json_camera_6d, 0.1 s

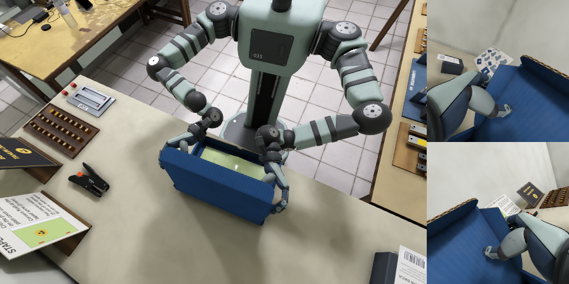R -124 72 640, -14 94 -30, -99 -11 11, 40, tips 13 14 105, 17 67 105, 3 67 105, -10 69 102. L 139 166 572, -58 79 -19, -80 -50 34, 40, tips 12 -14 105, 17 -68 105, 3 -67 105, -10 -69 102. Base. Camera 1606, -6 -48 -87
{"right": {"position": [-0.124, 0.072, 0.640], "rotation": [-0.067, -0.312, -0.948, -0.988, -0.112, 0.107], "gripper": 0.040, "thumb": [0.013, 0.014, 0.105], "index": [0.017, 0.067, 0.105], "middle": [0.003, 0.067, 0.105], "ring": [-0.010, 0.069, 0.102]}, "left": {"position": [0.139, 0.166, 0.572], "rotation": [-0.175, -0.352, -0.920, -0.799, -0.495, 0.341], "gripper": 0.040, "thumb": [0.012, -0.014, 0.105], "index": [0.017, -0.068, 0.105], "middle": [0.003, -0.067, 0.105], "ring": [-0.010, -0.069, 0.102]}, "base": [0.000, 0.000, 0.000]}

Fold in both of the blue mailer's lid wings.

{"right": {"position": [-0.117, 0.073, 0.639], "rotation": [-0.070, -0.310, -0.948, -0.992, -0.077, 0.098], "gripper": 0.037, "thumb": [0.013, 0.014, 0.105], "index": [0.017, 0.062, 0.105], "middle": [0.003, 0.064, 0.104], "ring": [-0.010, 0.065, 0.102]}, "left": {"position": [0.132, 0.162, 0.574], "rotation": [-0.180, -0.354, -0.918, -0.778, -0.520, 0.353], "gripper": 0.025, "thumb": [0.013, -0.015, 0.105], "index": [0.018, -0.061, 0.105], "middle": [0.003, -0.065, 0.105], "ring": [-0.010, -0.065, 0.102]}, "base": [0.000, 0.000, 0.000]}
